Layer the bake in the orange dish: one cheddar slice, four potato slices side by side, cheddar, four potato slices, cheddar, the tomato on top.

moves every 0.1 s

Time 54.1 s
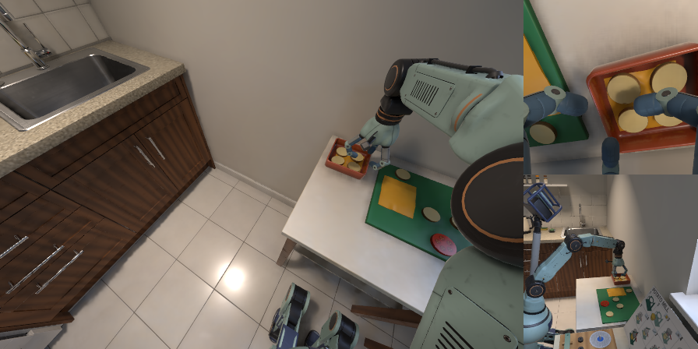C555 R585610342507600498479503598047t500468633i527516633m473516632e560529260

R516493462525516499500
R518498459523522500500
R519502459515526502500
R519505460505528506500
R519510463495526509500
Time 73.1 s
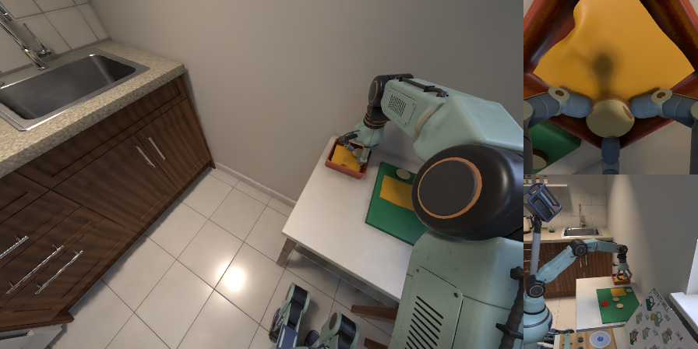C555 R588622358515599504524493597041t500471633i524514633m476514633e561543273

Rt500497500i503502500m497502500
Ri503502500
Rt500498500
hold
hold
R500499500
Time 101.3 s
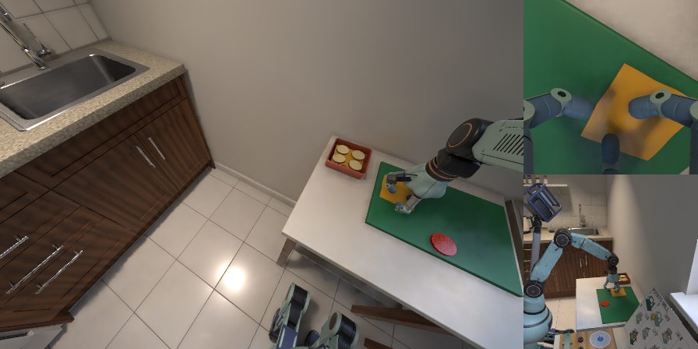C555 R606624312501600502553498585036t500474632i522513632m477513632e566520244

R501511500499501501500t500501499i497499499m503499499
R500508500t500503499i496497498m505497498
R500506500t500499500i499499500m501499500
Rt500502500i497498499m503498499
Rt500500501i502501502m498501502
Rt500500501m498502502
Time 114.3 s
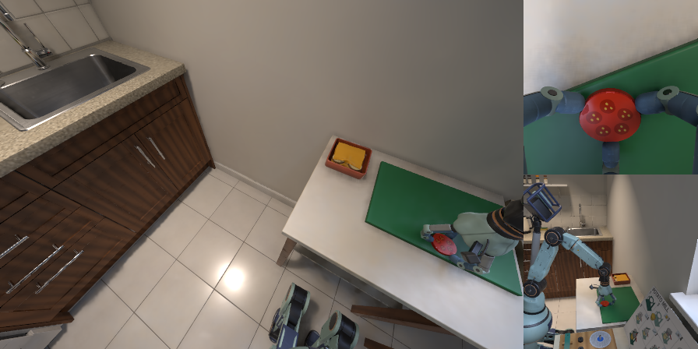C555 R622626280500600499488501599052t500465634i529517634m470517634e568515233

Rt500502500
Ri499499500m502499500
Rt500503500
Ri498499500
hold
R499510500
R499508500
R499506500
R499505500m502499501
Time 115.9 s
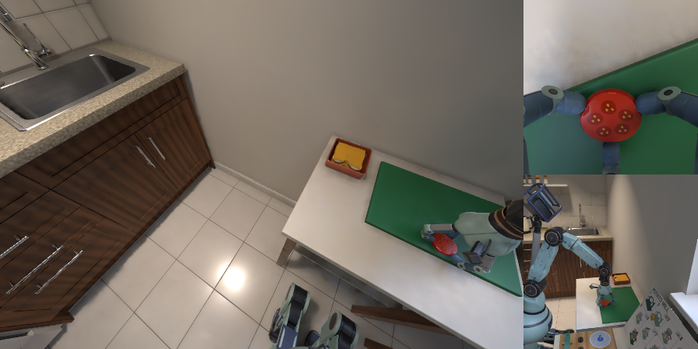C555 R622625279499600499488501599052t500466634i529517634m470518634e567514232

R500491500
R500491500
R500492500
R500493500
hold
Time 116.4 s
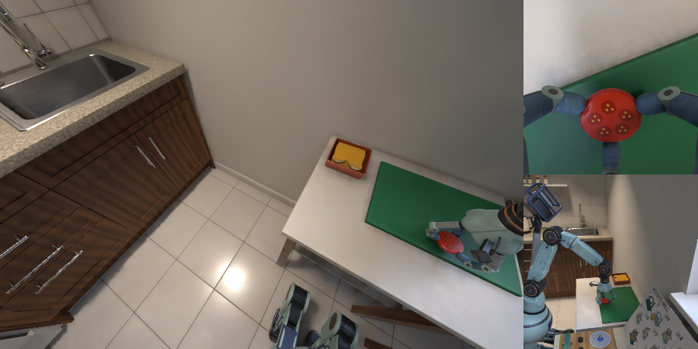C555 R622621279499600499488501599052t500466634i529517634m470518634e566513231

hold
hold
R498497504
R495494510
R490489519
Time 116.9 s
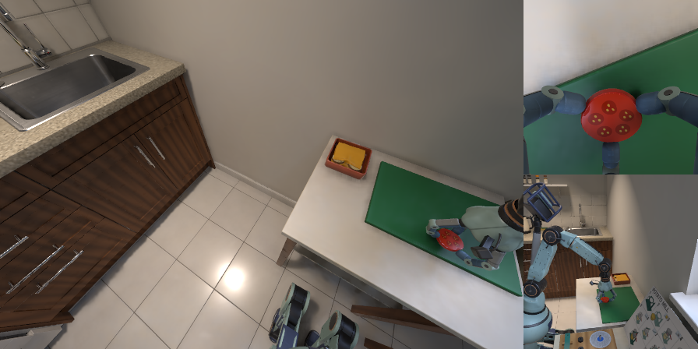C555 R621619281499600499489501599052t500466634i529517634m470518634e565513231

R484487528
R479489537
R476493543
R475497546
R474500547
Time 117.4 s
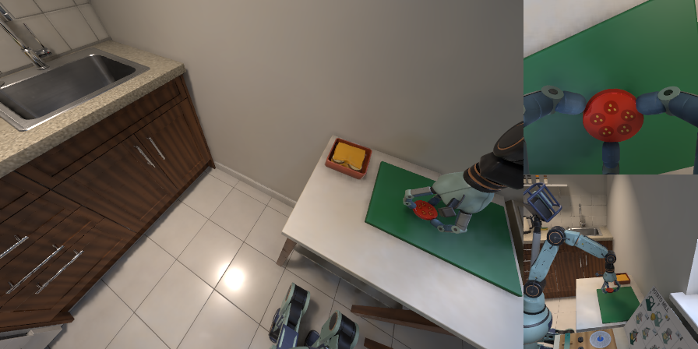C555 R610614301499600498488502599052t500466634i529517634m470518634e565516237

R474500549
R474500549
R474501547
R474501547
R474500547
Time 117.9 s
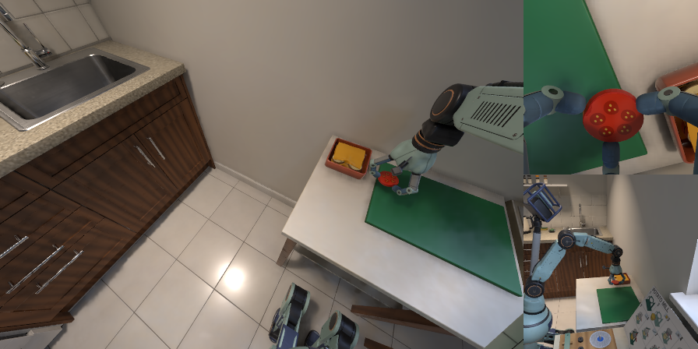C555 R596614327499600498488502599052t500466634i529517634m470518634e565524252

R473500548
R474501548
R475502546
R478505540
R483509531
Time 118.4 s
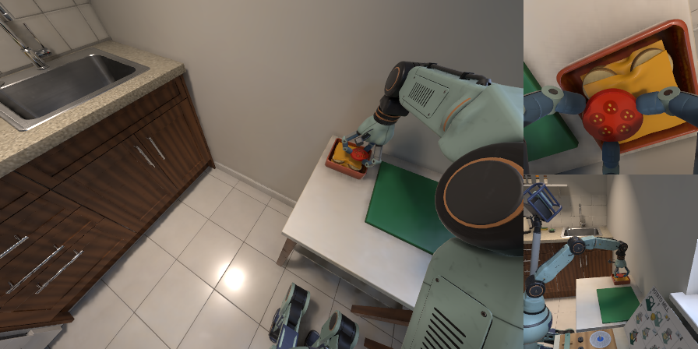C555 R583615350499600498488502599052t500466634i529517634m470518634e562539269

R490512518
R496512507
hold
R500502500
hold
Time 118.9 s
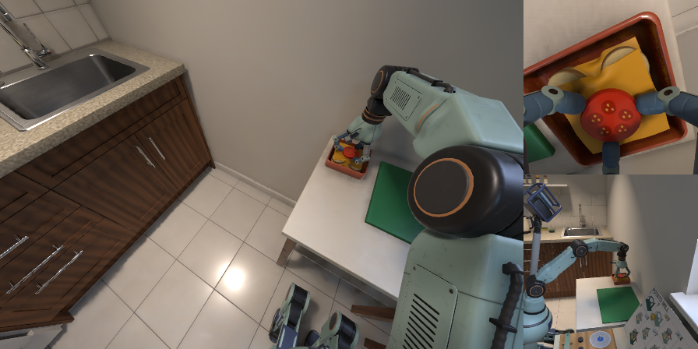C555 R579619357499600498488501599052t500466634i529517634m470518634e561544274

hold
hold
Rt500501502i500499501m501499501
R500499500t500498505i502501504m498501504
Rt500497505i503502506m497501506
Rt500496504i503502505
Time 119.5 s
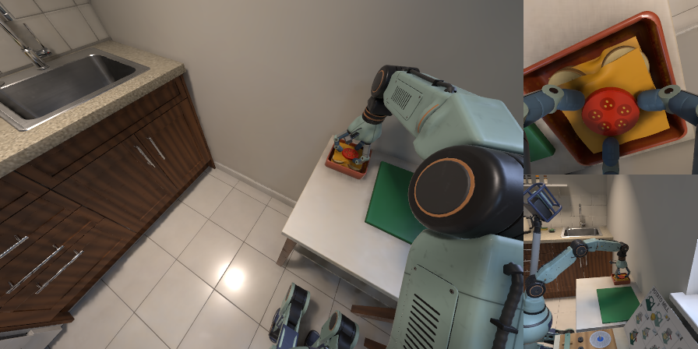C555 R579619357499600499488501599058t500464639i532519639m468519639e561544274

hold
hold
hold
hold
R500499500
R500497500
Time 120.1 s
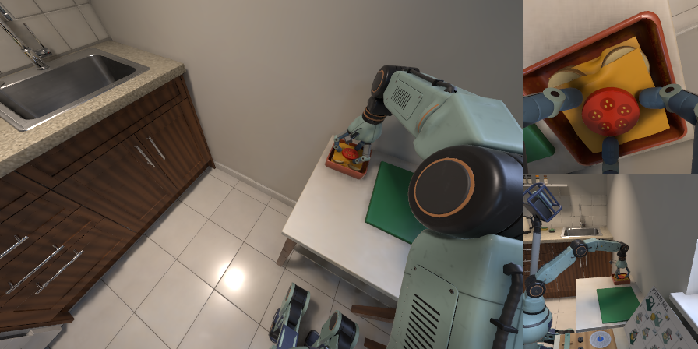C555 R579619357499600499488501599061t500462640i533519640m467519640e561544273

R500494500
R500490500
R501481499
R503473496501500500500
R510470486504500499500
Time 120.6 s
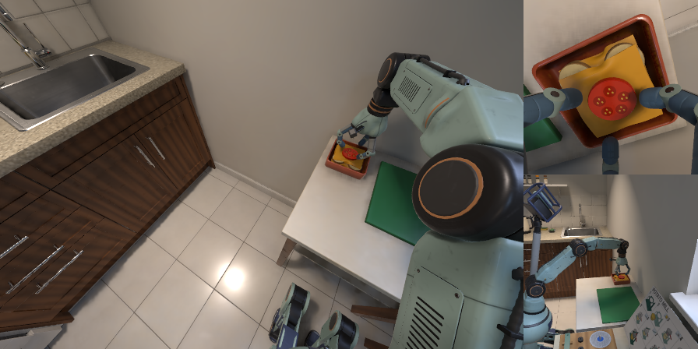C555 R580611356499600499488501599061t500462640i533519640m467519640e561542272

R518473474509500498500
R524475465514500497500
R525479461518500495500
R525483462520500495500
R525484461520500495500
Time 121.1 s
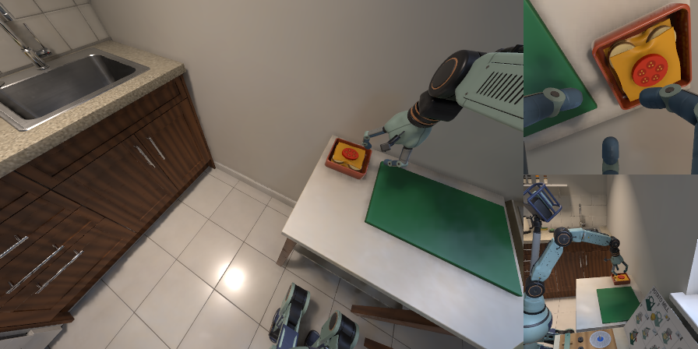C555 R592598340506596527488474596061t500462640i533519640m467519640e560518243

R525485463517500495500
R521487469513500496500
R515491478508500498500
R510494486504500499500
R505497494
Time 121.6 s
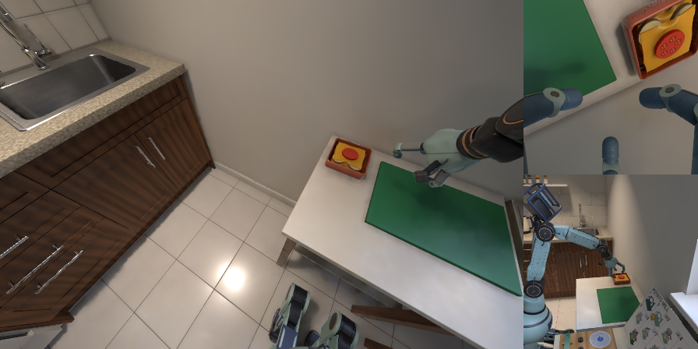C555 R602592326511588547485455588060t500462640i533519640m467519640e555509224

hold
hold
hold
R500500500
hold
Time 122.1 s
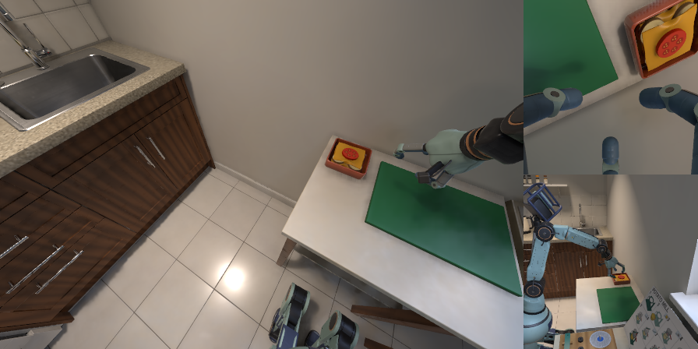C555 R602592325511588547485455588060t500462640i533519640m467519640e555509224

hold
hold
hold
hold
hold
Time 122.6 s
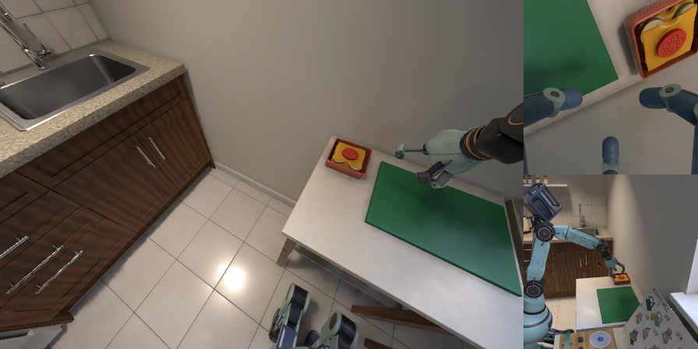C555 R602592325511588547485455588060t500462640i533519640m467519640e555509224

done
